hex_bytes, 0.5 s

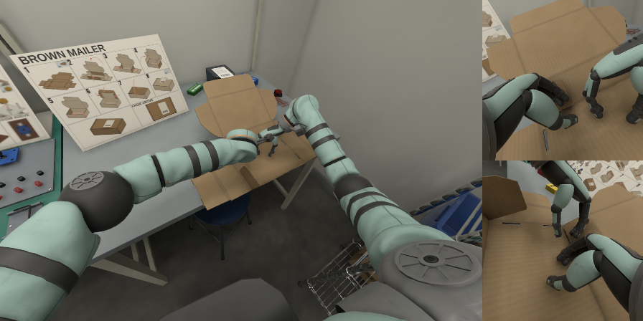R 122 477 435, -3 94 -33, -97 5 22, 31, tips 13 18 104, 18 61 105, 3 61 105. L 50 458 431, 40 88 25, 53 1 -85, 26, tips 13 -20 105, 18 -59 106, 4 -59 105. Base. Head -22 40. Camera 1297, 6 77 63, 100 -7 0

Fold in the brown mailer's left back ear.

800800800800800800806800800800800800800800800800802807807800800800AD4800800800800800800800800800800800800800800
